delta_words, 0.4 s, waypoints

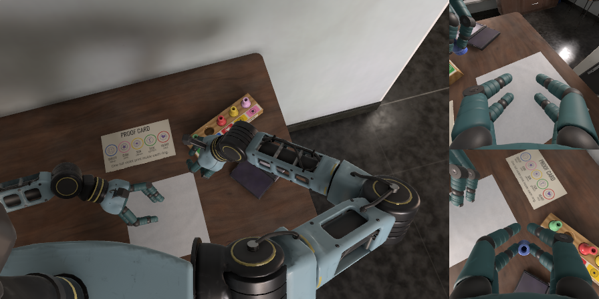R -135 901 315, -53 84 12, 22 -1 98, 8, tips 19 -12 131, 19 12 131, -19 13 129, -19 -14 129. L -249 918 191, 75 64 -17, -23 0 -97, 36, tips 18 26 131, 19 -26 131, -19 -26 131, -19 26 131. Base. Camera 998, -7 93 35, 100 7 0

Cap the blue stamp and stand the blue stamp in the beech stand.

R right 6 down 4 away 103 tipaway 0 close 1i500500500m500484493r500517493 L right 0 close 1t500500500i500500500m500500500r500500500 B500500500
